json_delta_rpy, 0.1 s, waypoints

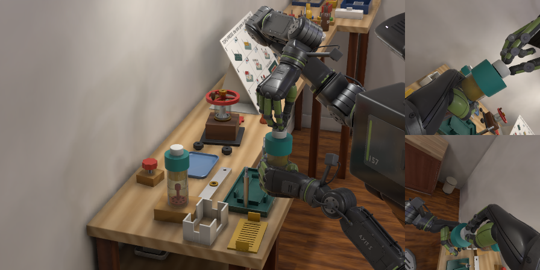R 367 -98 320, 2 2 -100, 96 28 3, 6, tips 15 30 126, 24 50 125, 6 52 125, -10 40 66, -21 39 60. L 358 -141 207, -32 -95 5, -95 32 -3, 8, tips 12 -26 121, 20 -54 123, 5 -43 119, -12 -49 120, -30 -65 109. Base. Camera 1237 1074 978, -44 -79 -43, -87 50 -1

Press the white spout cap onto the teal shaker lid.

{"right": {"position": {"x": -2.4, "y": -1.4, "z": -23.0}, "rotation": {"roll": -1.0, "pitch": 1.3, "yaw": 0.0}, "grip": 0.00, "thumb": {"thumb_x": 1.0, "thumb_y": 14.2, "thumb_z": -3.0}, "index": {"index_x": -1.0, "index_y": -2.9, "index_z": -1.0}, "middle": {"middle_x": 0.0, "middle_y": -0.4, "middle_z": -0.8}, "ring": {"ring_x": -0.1, "ring_y": 0.1, "ring_z": -0.9}, "little": {"little_x": 0.0, "little_y": 0.0, "little_z": -1.5}}, "left": {"position": {"x": -1.2, "y": 1.3, "z": 11.7}, "rotation": {"roll": 0.3, "pitch": -1.0, "yaw": -0.4}, "grip": 0.00, "thumb": {"thumb_x": 8.0, "thumb_y": -36.1, "thumb_z": -13.6}, "index": {"index_x": -0.4, "index_y": 18.3, "index_z": -7.8}, "middle": {"middle_x": 0.0, "middle_y": -0.6, "middle_z": 0.7}, "ring": {"ring_x": 0.3, "ring_y": 3.1, "ring_z": -0.9}, "little": {"little_x": 2.3, "little_y": 2.3, "little_z": 0.3}}, "base": {"forward": -0.4, "left": -0.3, "turn_left": 0.0}}
